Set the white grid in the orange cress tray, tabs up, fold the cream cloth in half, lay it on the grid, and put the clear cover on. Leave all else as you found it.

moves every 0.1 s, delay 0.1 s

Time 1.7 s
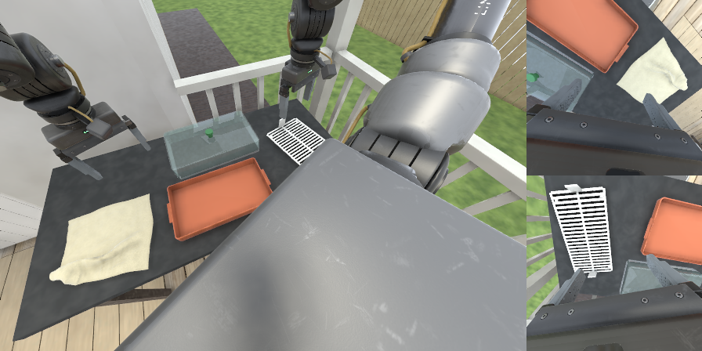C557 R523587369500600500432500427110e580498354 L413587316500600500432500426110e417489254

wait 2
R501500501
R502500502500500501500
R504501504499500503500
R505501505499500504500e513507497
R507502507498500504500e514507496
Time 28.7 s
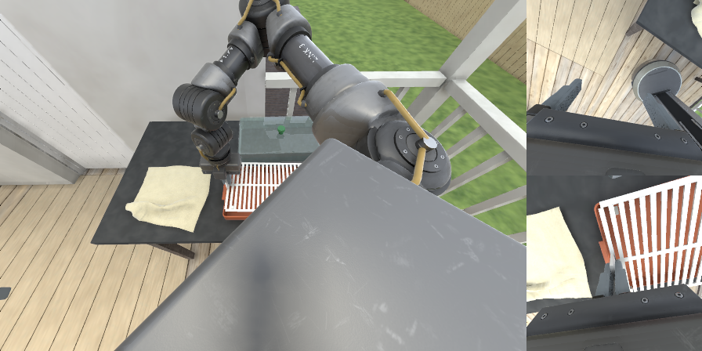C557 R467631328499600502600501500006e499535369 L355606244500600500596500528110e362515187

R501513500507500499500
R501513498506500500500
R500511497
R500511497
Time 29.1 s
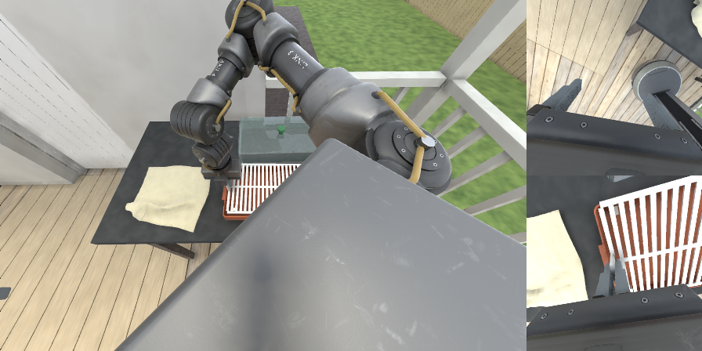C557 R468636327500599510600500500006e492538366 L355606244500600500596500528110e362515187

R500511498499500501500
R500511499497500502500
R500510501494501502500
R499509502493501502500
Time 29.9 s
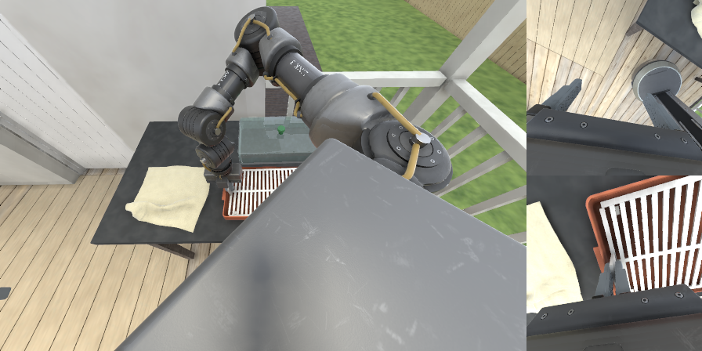C557 R468643327502600501600498500006e498545370 L355606244500600500596500528110e362515187

R500500500
hold
hold
R500498500
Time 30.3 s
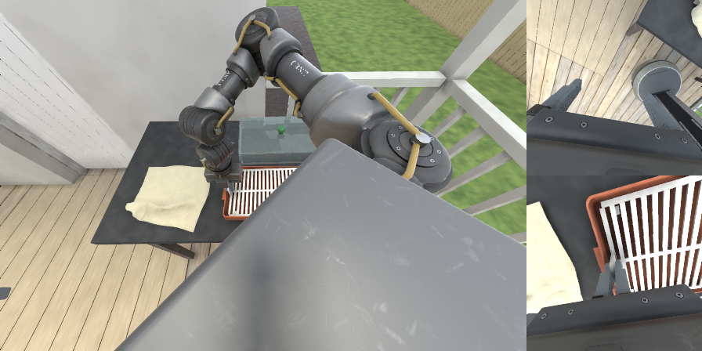C557 R468643328502600501600498500006e498545370 L355606244500600500596500528110e362515187

R500495500
R500490500
R500486500
R499482499
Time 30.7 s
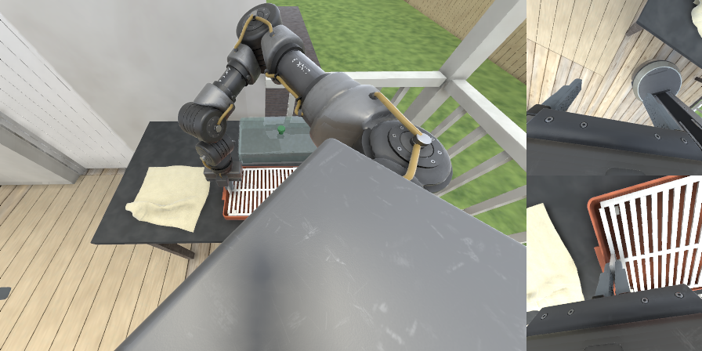C557 R468640328501600500600499500006e499542371 L355606244500600500596500528110e362515187

R500480499e504482500
R500480500e503480500
R500482500e502483499
R500487500e502488500
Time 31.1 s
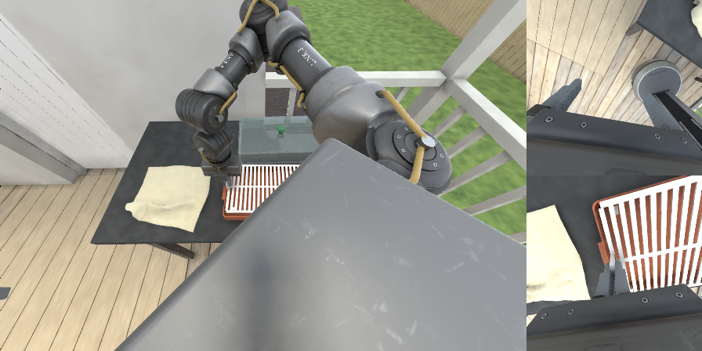C557 R468632328499600500600501500006e501535371 L355606244500600500596500528110e362515187

R501492500e501493500
Re500496500
R500498500
hold
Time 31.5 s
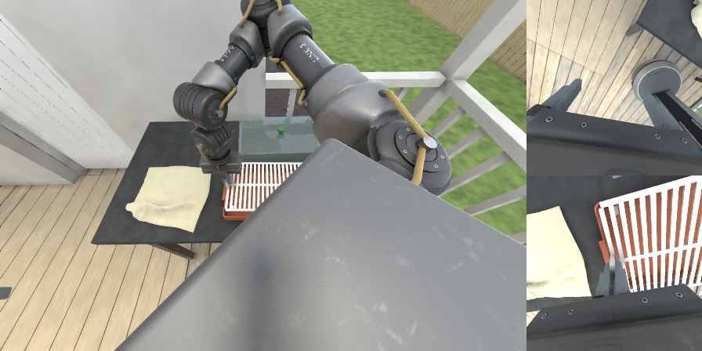C557 R468630328500600500600500500006e501534371 L355607244500600500596500528110e362515187

hold
R500502500501500500500
R499504500503500500500
R498508501505500499500
R497511500506500499500
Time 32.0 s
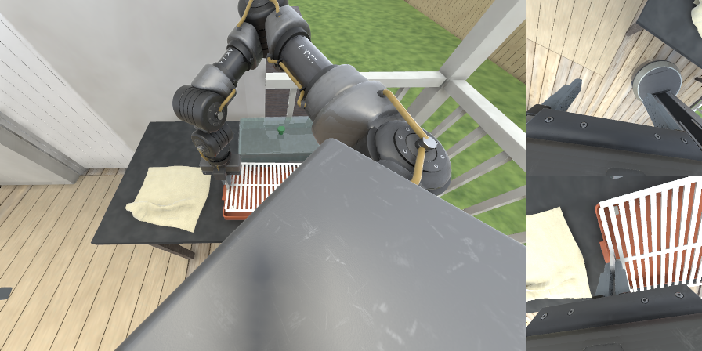C557 R467632328499600503600501500006e498535369 L355606244500600500596500528110e362515187

R497513500507501499500
R498513499506500499500
R499512497
R501512496
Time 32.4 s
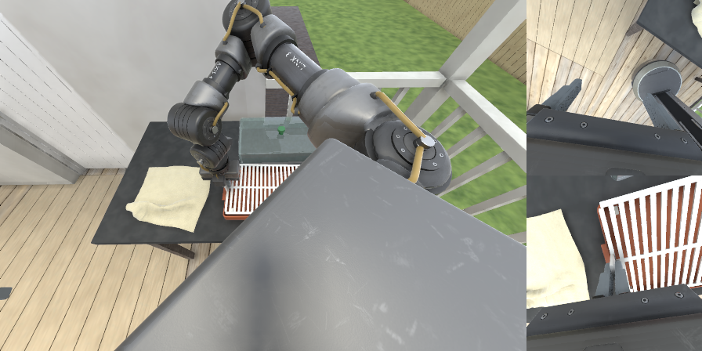C557 R466637327500599511600500500006e491539366 L355607244500600500596500528110e362515187

R501511497498500500500
R501511499496501500500
R501510500494501499500
R500509501493500499500
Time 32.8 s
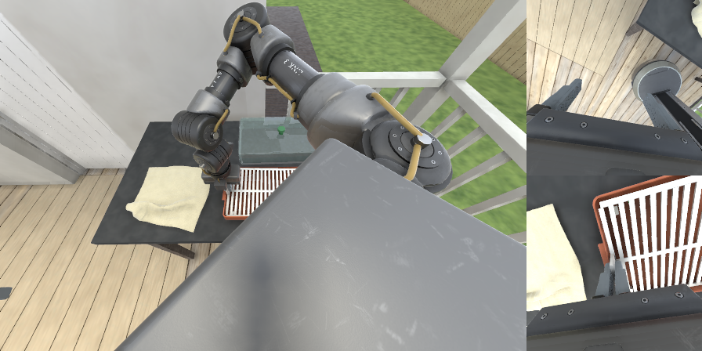C557 R466642327500600506600500500006e493543368 L355606244500600500596500528110e362515187

R500507502494500500500
R500505502496500500500
hold
hold
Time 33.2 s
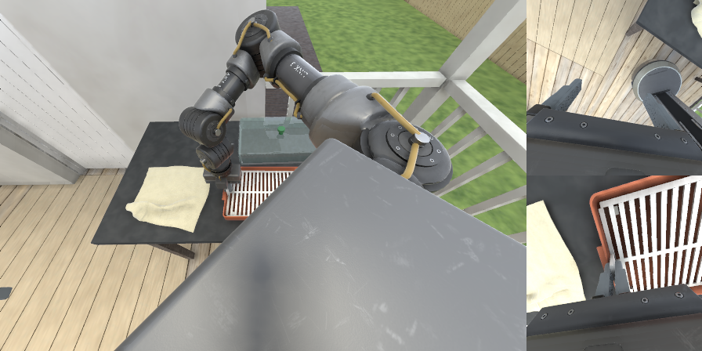C557 R466644327499600500600501500006e498546370 L355606244500600500596500528110e362515187

hold
R501500500500500500521
hold
hold
hold
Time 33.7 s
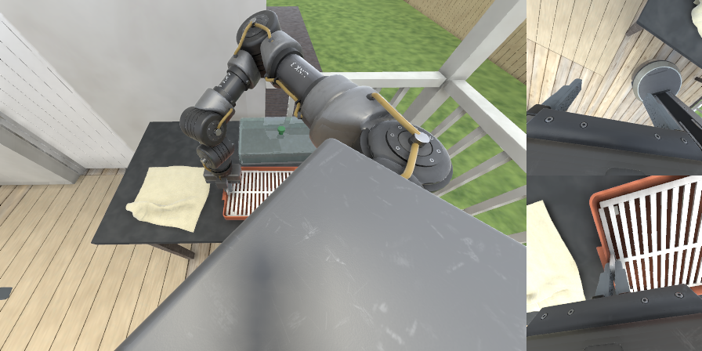C557 R466644327499600500600501500013e498546370 L355606244500600500596500528110e362515187

hold
hold
R500497500
R500494500
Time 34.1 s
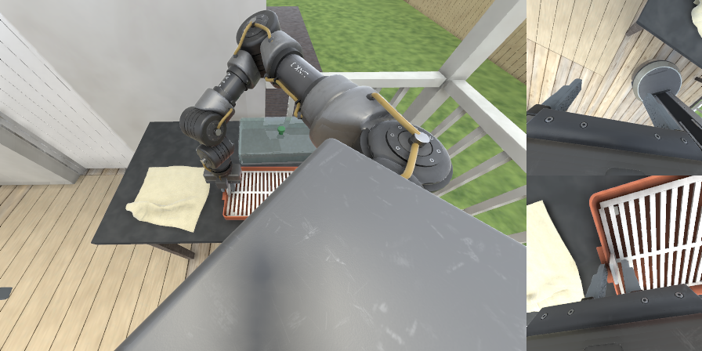C557 R466644327499600500600501500027e498546370 L355607244500600500596500528110e362515187

R500488500 L500500500500500500497
R500481500 L501500500
R497477501500500500503 L503502503500496500489
R493477503e501479498 L507504507500491500500
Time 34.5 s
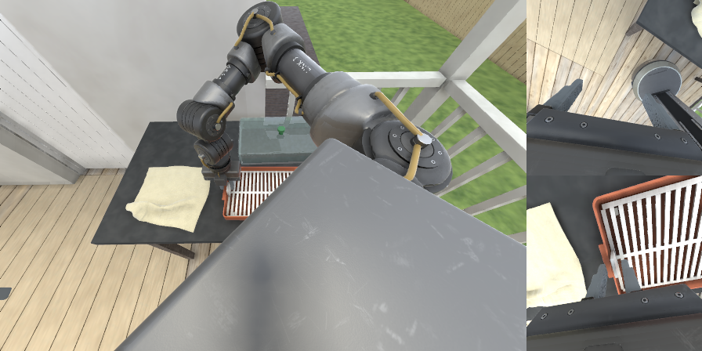C557 R466637328499600500600501500027e499540371 L355607244500600500596500529096e362515187

R488483507500501500504e500483498 L511508513500483500490
R482491511e497490497 L516511519500475500500
R477498513 L521514524500469500490
R474503515 L524516527500466500500
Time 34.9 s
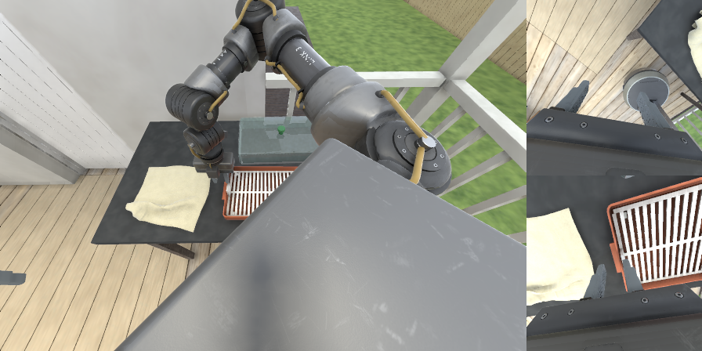C557 R460633331499600500600501499031e498536370 L361611251500600500582500557076e361518194

R473505515500500500504 L525517528500464500491
R474505514 L524517528500463500500
R473504514500501500500 L525517528501463500489
R473504514 L525517528501463500500e504512533
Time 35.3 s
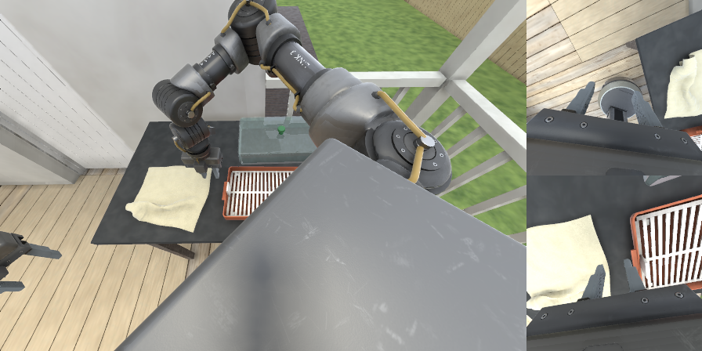C557 R449634337500600500600500498035e494538367 L371617262500600500545500590055e361523207

R473505515500501500504 L525517528500463500490
R474505515 L524517527500463500500
R473505515 L525516528500463500495
R473504515e483501489 L525517528501462500500
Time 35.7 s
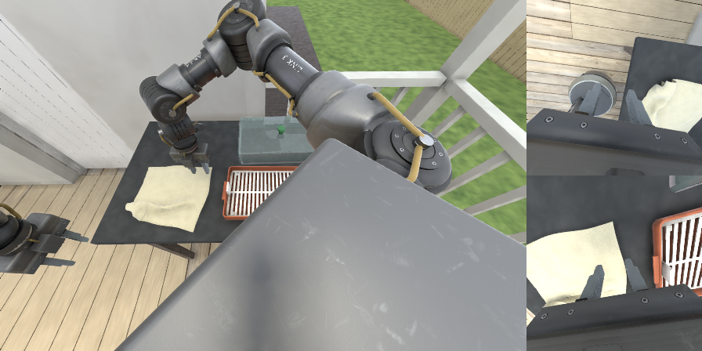C557 R438636343500600500600500498039e488539364 L381624273499600500496500600040e364529221

R473504514 L525517528501462500500
R473504515501501500500 L525517528500463500500
R473505514 L525516528500463500500
R473505515 L525517528500463500500e515518532
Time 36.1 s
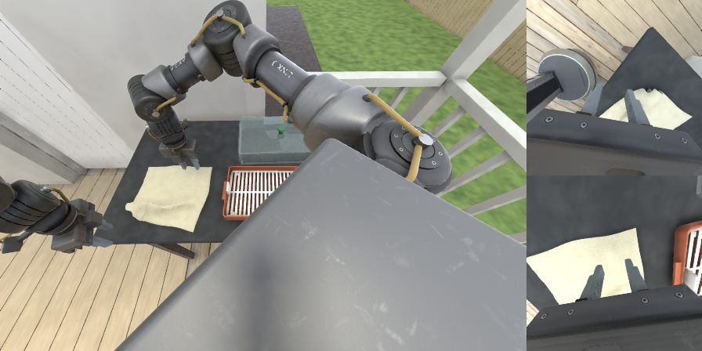C557 R427638349501600500600499497039e481541359 L391631284500600500447500585040e368537234

R473505515500501501500 L524517528501463500500e516518530
R472504515 L525517528501463500500e517519529
R475505513 L524516525500465500500e517518527
R478504512 L521514523500469500500e518512525
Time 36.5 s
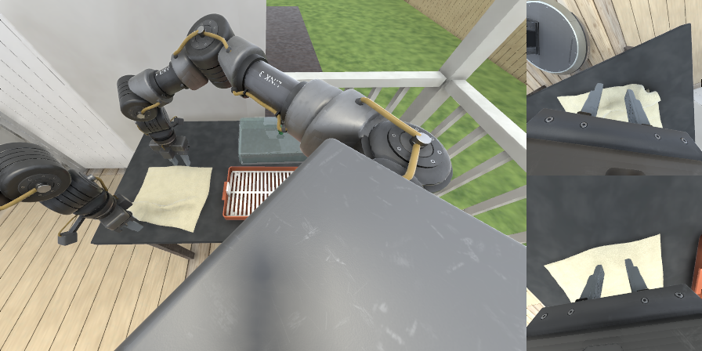C557 R417640355500600500600500496039e473544352 L400638295500600500413500549040e375544246

R482503510 L516511519500475500500e515505520
R488502507 L511508512501483500500e510503512
R493501503 L507504507501490500500e506500507
R497500501 Le501501502
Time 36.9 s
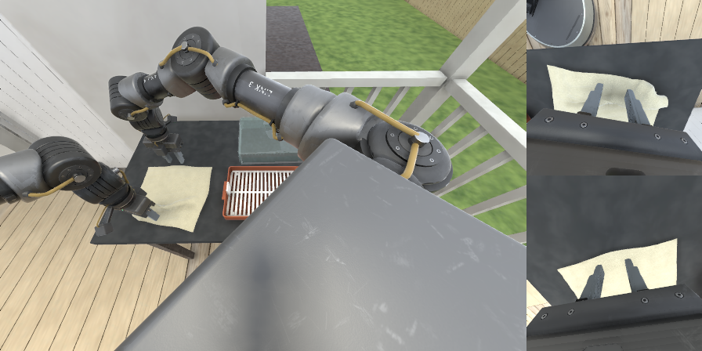C557 R411641357500600500600500496039e468547347 L405641301500600500403500524040e380545252

hold
hold
hold
R500503499 L500502500500500500500
R500507498 L500506500500499500500
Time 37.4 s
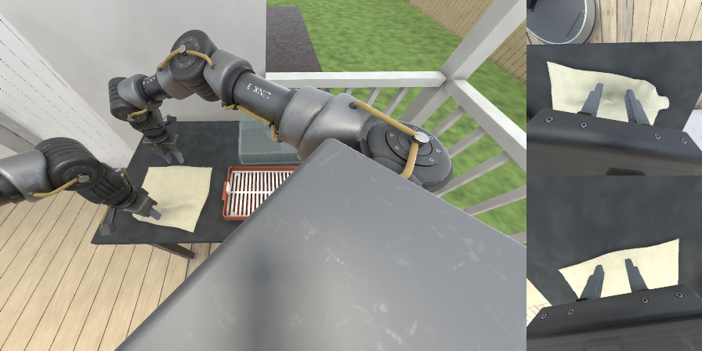C557 R411641358500600500600500496039e467547347 L405642301500600500403500523040e380546252

R500513497500499499500 L500513500500498500500
R499517497500498500500 L499517501500497500500
R499519497500498500500 L500519501
R500519498500498500500 L500519500500498500500
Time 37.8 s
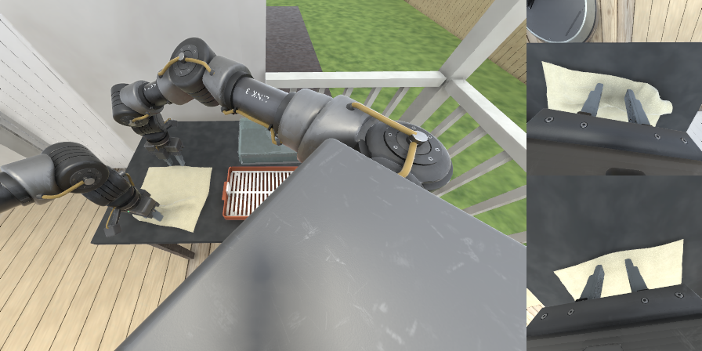C557 R411647357500600500600500498039e466552345 L405647301500600500402500520040e381551253

R500516498 L500516500
R500513499 L500512500
R499507499 L500507500
R500504500 L500505499
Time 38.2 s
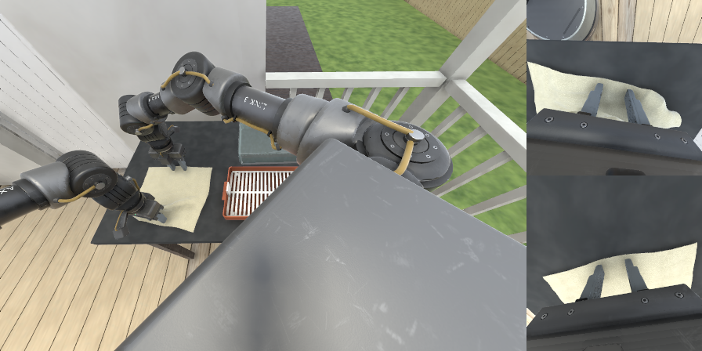C557 R410653356500600500600500499039e465556344 L405653302500600500402500519040e381555254

hold
hold
R500502500500500500490 L500503500499500500490
R500502500500500500490 L500503500500500500490
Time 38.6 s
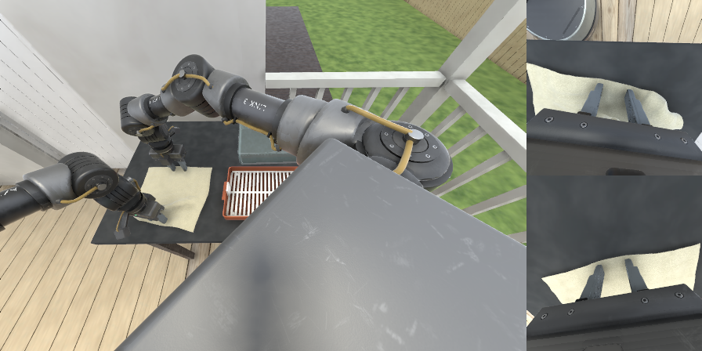C557 R410653356500600500600500499039e465556344 L405653302500600500402500519040e381555254

R500502500500500500490 L500503500500500500490
R500502500500500500490 L500503499500500500490
R500502500500500500490 L499503499500500500490
R500502500499500500490 L499503500500500500490
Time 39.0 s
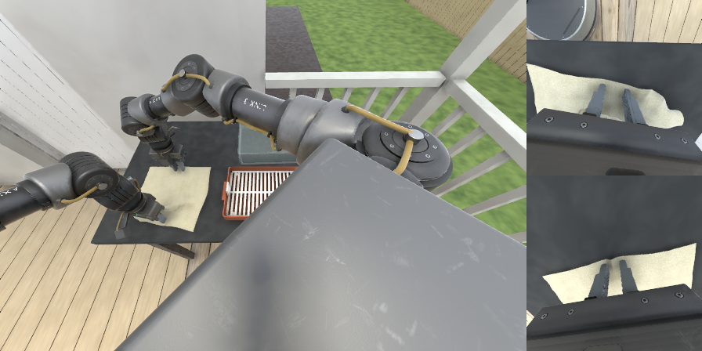C557 R410653356500600500600500499016e465556344 L405653302500600500402500519031e381555254

R500502500499500500492 L499503500500500500490
R500502500500500499495 L499503500500500500490
L499503500500500500490
L499503500500500500490
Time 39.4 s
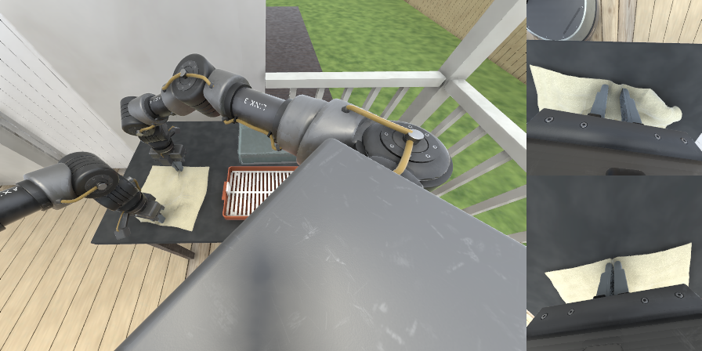C557 R410653356500600500600500499003e464556344 L405653302500600500402500519015e381555254

L499503500500500500493
L500503500500500500493
L500503500500500500495
L500503500500500500495
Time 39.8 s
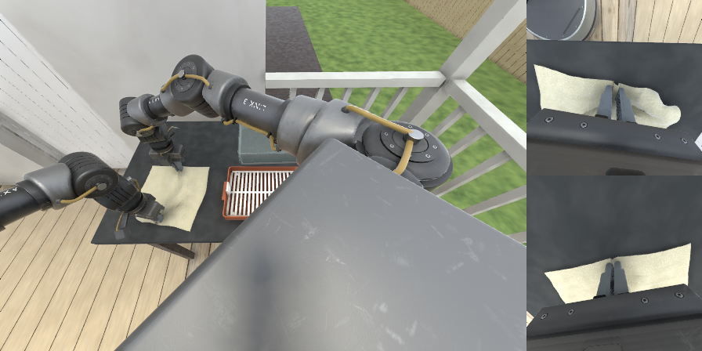C557 R410653356500600500600500499003e465556344 L405653302500600500402500519009e381555254

L500503500500500500495
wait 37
R500500500 L499500500
R500496501 L499497500
R500488501500501500500 L499488499500499500500
R500479502500502500500 L500479498500498500500
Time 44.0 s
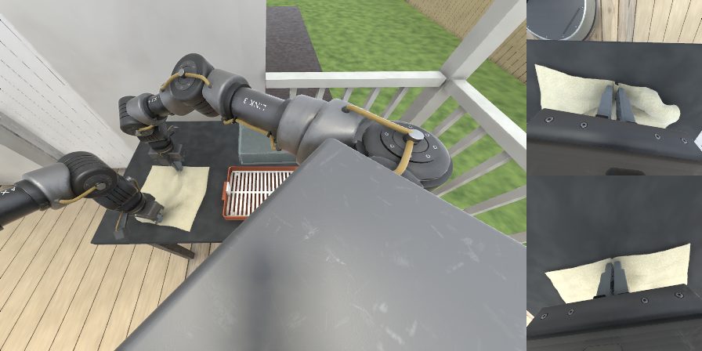C557 R411651356501600500600499499003e465554344 L405651301500600500402500519009e381554253

R500470503500503500500 L500470497500496500500
R501466504500504500500 L500466496499495500500e495474496
R501462505500505500500 L500463495499495500500e496468495
R501461504499505500500 L500461496500496500500e499461495
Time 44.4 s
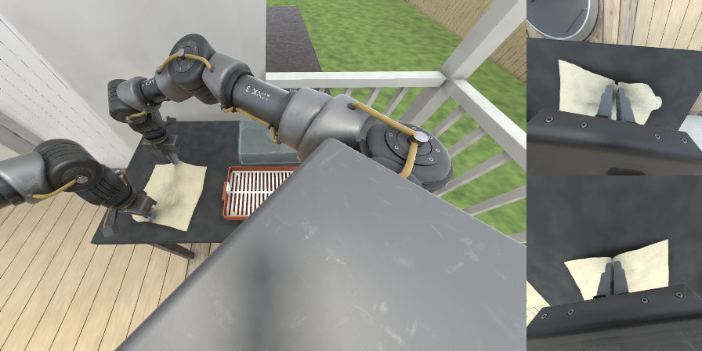C557 R411638358500600500600500493003e467546347 L405638300500600500401500513009e379544251

R501459503 L500459496500497500500e500462494
R503458500500503500500 L500458496e500463492
R509461495500505500500 L500462494499503499500e502463492
R515467489500507500500 L501467491499507499500e502465491
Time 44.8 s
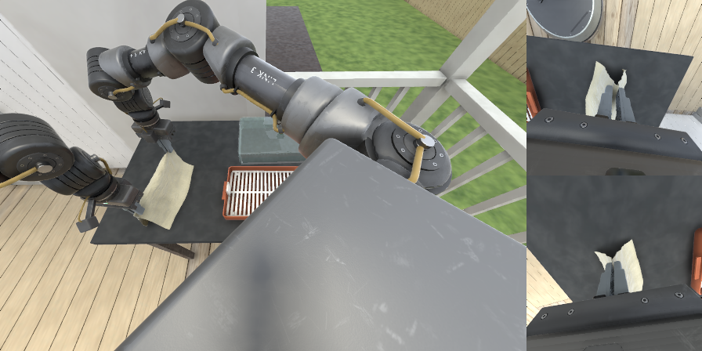C557 R412622358500600500599500488003e471534349 L405622298500600500401500511009e379529248

R524474483500510500500e524471516 L502474486500511500500e499473488
R531480478500514500500e528473518 L503480483500514500500
R536483472500516499500e529476517 L503484480500516500500
R537484469500517499500e527478514 L503485480499517500500
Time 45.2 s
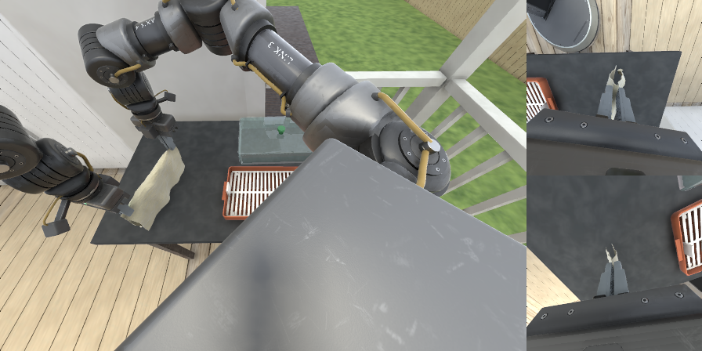C557 R423613349500600500596500471003e481524356 L406613292500600500404500529009e378520243

R537486469500517499500e525482512 L503486482499517500500
R537487468500517500500e523482509 L504486483499517500500
R537487467499517500500e520480505 L505485484500516500500
R536486466499517499500e517481503 L505485484500516500500
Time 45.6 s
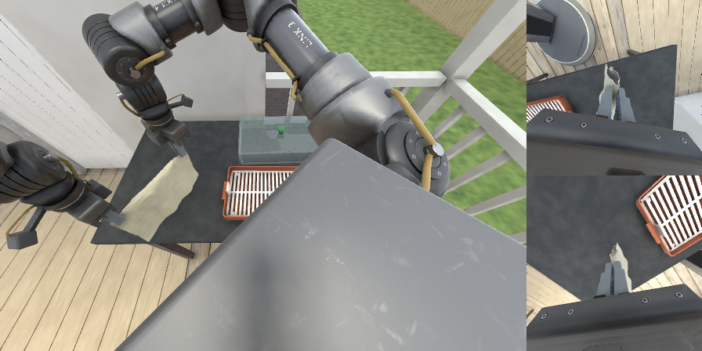C557 R437607337499600501587501450003e490516359 L407607285500600500414500550009e377514237

R535486465499517499500e513486502 L505485485500517500500
R534487465500517499500 L505487486499517500500
R530488468500516499500 L506488488499515500500
R526490472499513499500 L506490490500512500500
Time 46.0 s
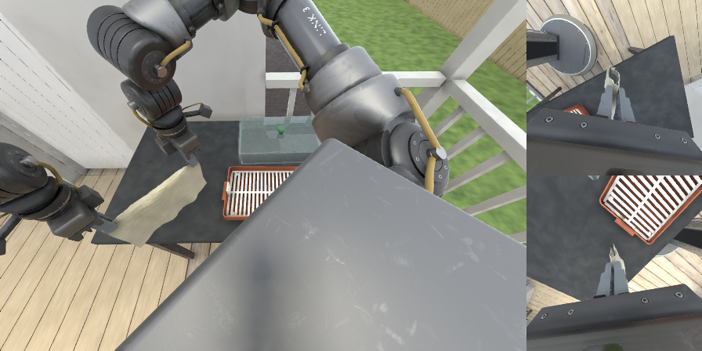C557 R450602324500600501573501432003e495511360 L410602280500600499427500568009e377509234

R519493479499510499500 L504492493500509500500
R513496486499506499500 L502495496500506500500
R506498493500503499500 L500498498
hold
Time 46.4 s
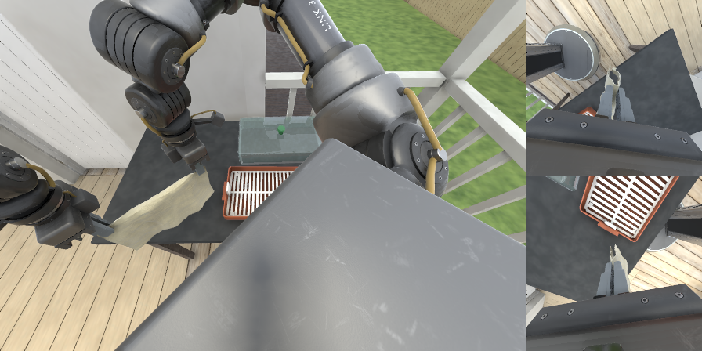C557 R456599317500600500566500425003e495509359 L411600278500600500434500575009e377507232

hold
R501501500
hold
hold
hold
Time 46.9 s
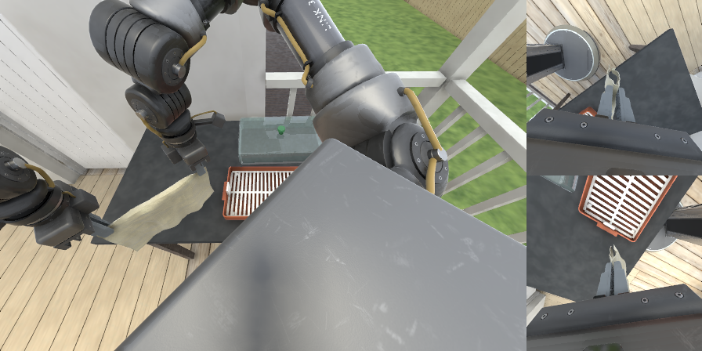C557 R456600317500600500566500425003e495509359 L411600278500600500434500575009e377507232

hold
hold
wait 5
B499500495
B497500486
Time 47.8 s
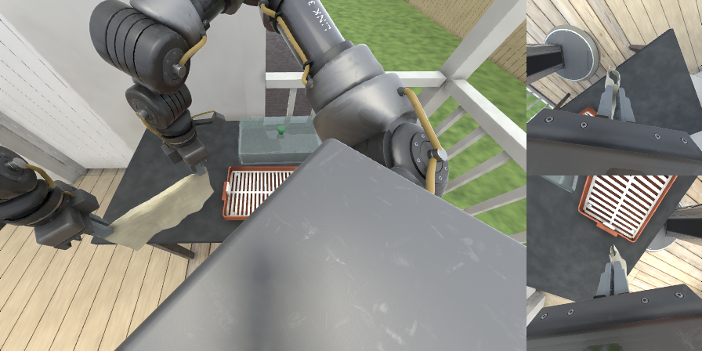C557 R456600317500600500566500425003e496509359 L411600278500600500434500575009e377507232

B495500473
L502499500 B493500461
L502499501 B491500450
R502500501 L502499501499501500500 B489501440
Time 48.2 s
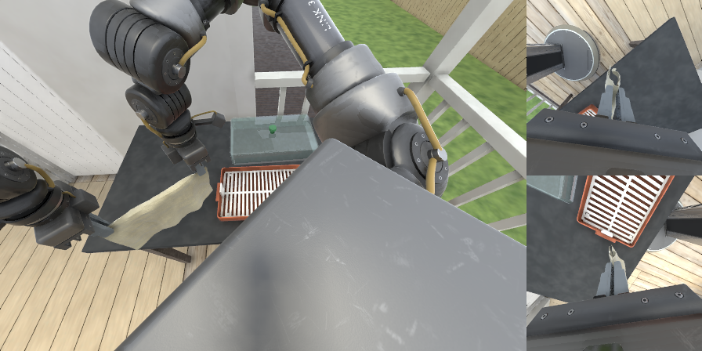C557 R456600317501600500566500425003e499509359 L411600278500600500434500575008e378507234

B488501432
R502499500500501500500 B487501426
R502499500 B486501423
B485501421
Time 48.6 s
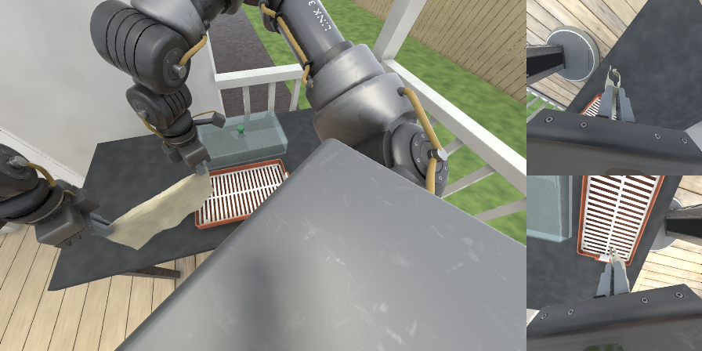C557 R456600317501600500566500424003e500509359 L411600278500600499434501575008e378507236

L500500500 B485501420
B486501421
B487501425
L500500500501500500500 B487501429
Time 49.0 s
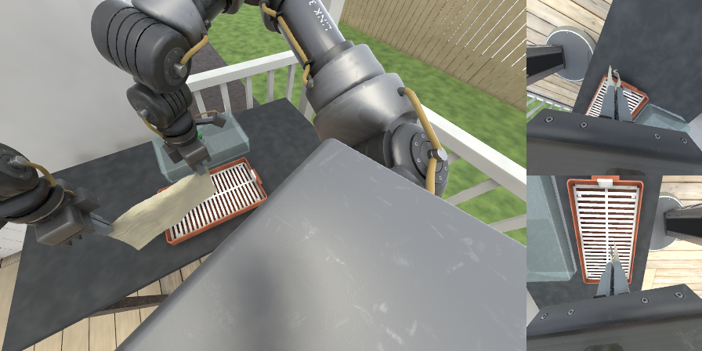C557 R456599317500600500565500424003e500509359 L411600278500600499434501575003e378507236

B488501436
L500499498 B490501446
B492501456
B494500468
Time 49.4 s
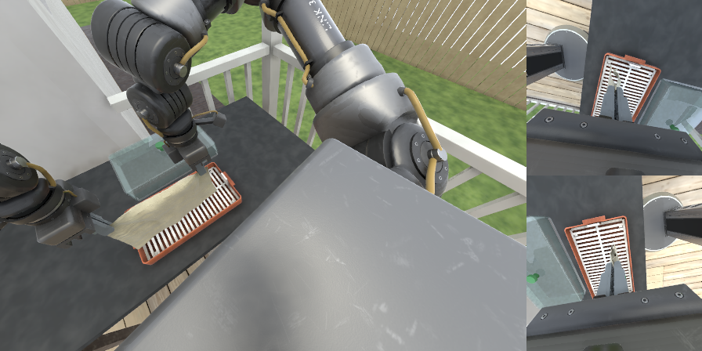C557 R456599317500600500565500424003e497509359 L411599278500600500434500575003e377507234

R498500499 L498501499 B496500479
R498500499 B498500490
R498500499500499500500
L499500499
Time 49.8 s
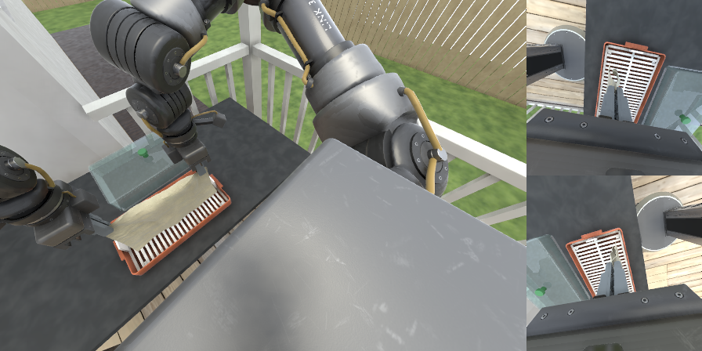C557 R456599317500600500565500424003e495509359 L411600278500600500434500575003e377508232

hold
hold
hold
hold
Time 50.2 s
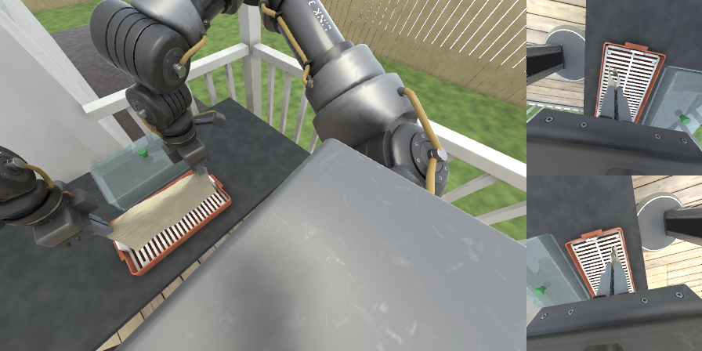C557 R456599317500600500566500425003e495509359 L411600278500600500434500575003e377508232

R498504499 L499504498
R497509498500499500500 L498509496500499500500
R495518496500498500500 L497518494500498500500
R493525496499498499500 L496524493499498499500
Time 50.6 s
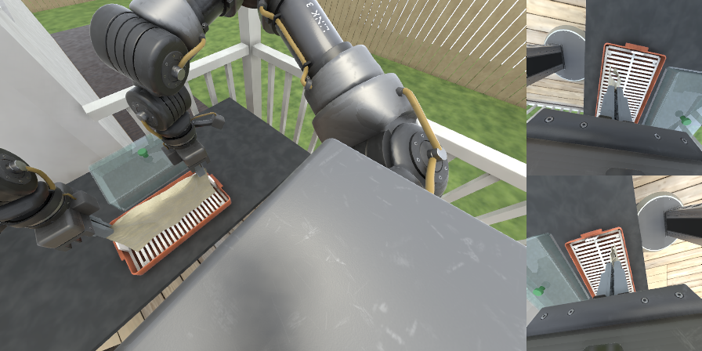C557 R455602317500600500567500425003e493512359 L410602277500600500434500575003e375510232

R493530497498498499500 L496530493499498499500
R494532499498499498500 L495532496498498498500
R495532502497499497500 L495532501497499497500
R493532506496500497500 L493531506496500496500
